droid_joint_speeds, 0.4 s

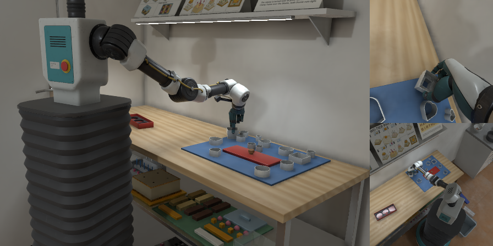R joints 48 19 44 39 -67 -48, 630 -363 51, -1 0 -100, 87 49 -1, 34, tips 15 13 125, 15 79 125, 6 44 66, -10 42 59, -22 41 54. Torso joints 433. Base. Camera -915 -1019 500, 83 50 -25, 52 -85 1

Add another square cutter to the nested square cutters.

[0.04, -0.02, -0.20, 0.04, 0.16, -0.11, 0.80, 0.000, 0.000, 0.000, 0.000, 0.000, 0.000, 0.000, 0.000, 0.000, 0.000, 0.000, 0.000, 0.000, 0.000, 0.000, 0.000, 0.000, 0.000, 0.000]
